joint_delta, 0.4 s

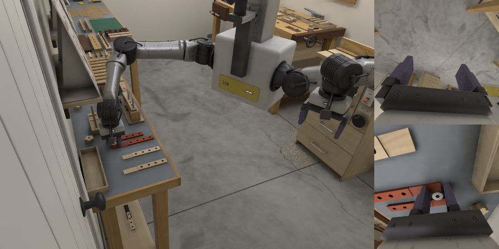R joints 98 42 -119 87 -82 67 158, 581 -285 18, 0 0 -100, 90 -43 0, 32. L joints 10 114 12 123 122 -94 35, 322 410 316, 0 0 -100, 0 -100 0, 94. Torso joints 359. Base. Camera 1080 531 784, -62 -52 -59, -65 76 2

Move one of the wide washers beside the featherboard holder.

R500500500500500500500490 B500500500
